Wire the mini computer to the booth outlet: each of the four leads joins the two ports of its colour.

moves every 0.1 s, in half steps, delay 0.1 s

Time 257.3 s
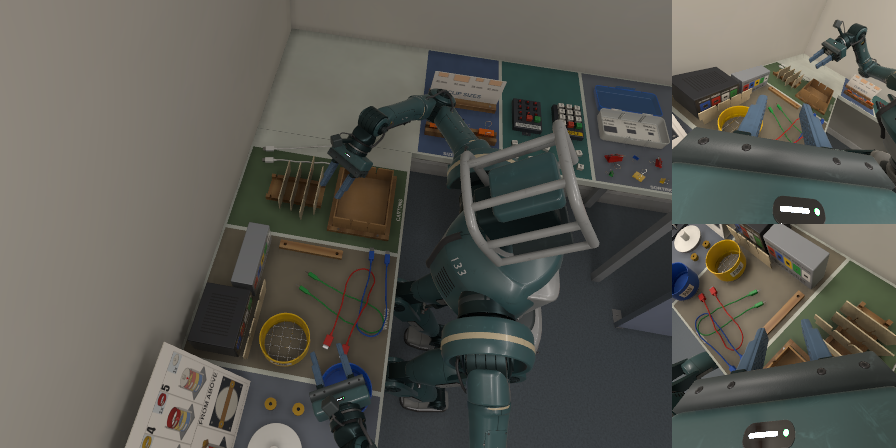C561 R503766423453575453430501572043e582754493 L500752315474519595595487529042e578769235

R499502502501500498500 L456536589505496483500e424500510
L462530592497494479500e417516525
L472522592490492475500e414508528
L480518586481490473500e412490527
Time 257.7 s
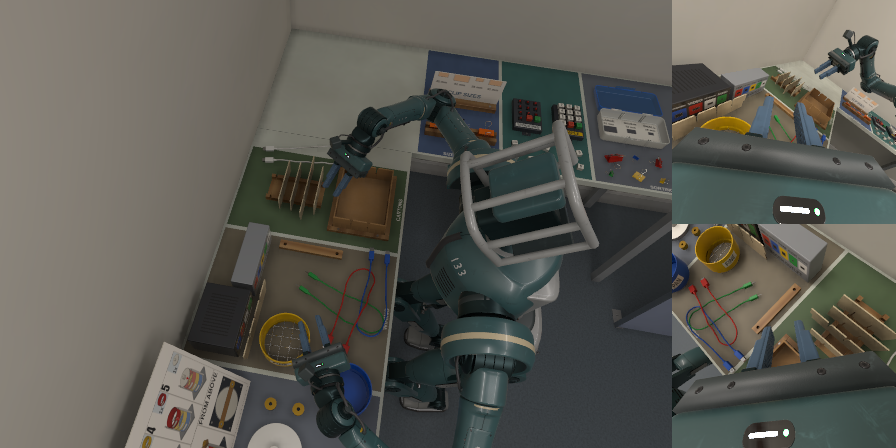C561 R503767424454577455430500572030e582754493 L491759334474518595592475529030e562769237

L488514574474488475500
L493510563473486476500
L501510554472484478500
L503510548471482482500
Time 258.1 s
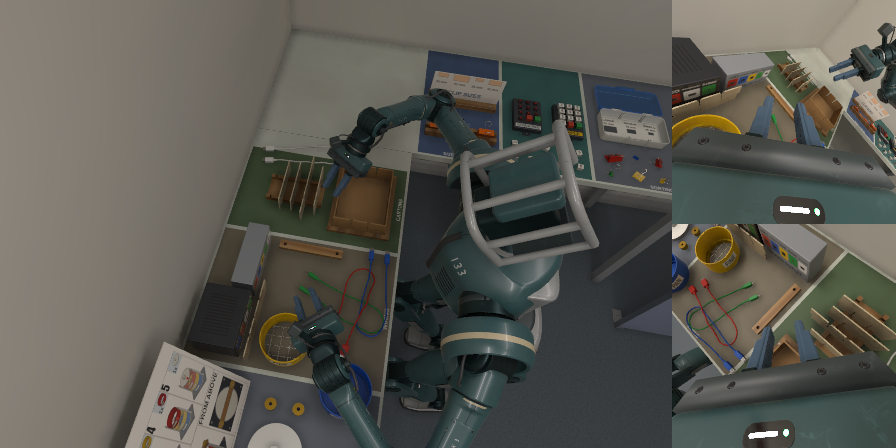C561 R503767424454577455430500572030e582754493 L488762350472537589584464541030e545767243

L505510542471482485500
L507512538471480485500
L511514533471478488500
L512514532471476490500
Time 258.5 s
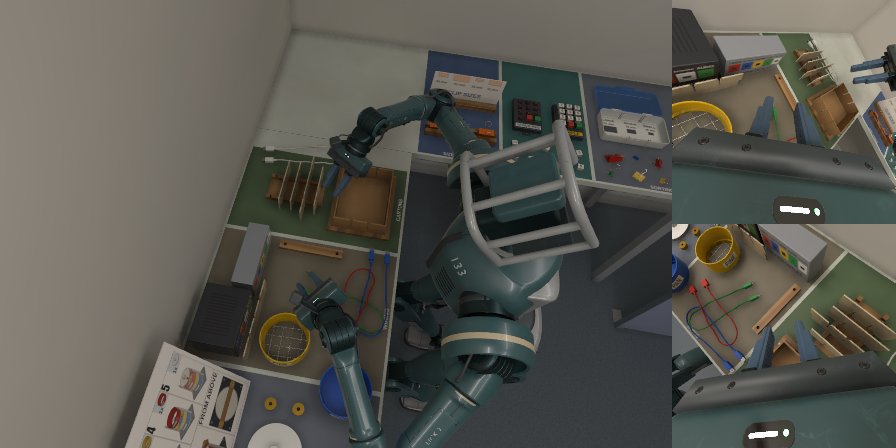C561 R503767424454577455430500572030e582754493 L489765359466560573572466561030e527766257

L515516529473474495500
L514520526474472496500
L516524525476472497500
L517524523477470501500e456480571
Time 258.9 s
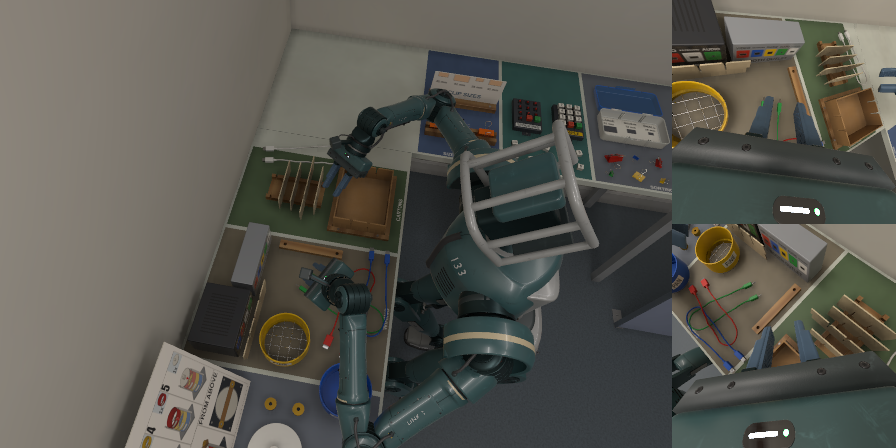C561 R503767424454577455430500572030e582754493 L492769365457573552557477579030e516763272

L517528520480468504500e463480569
L517530517482468505500
L517534515483468507500e473488570
L517534515485468511500e474480565
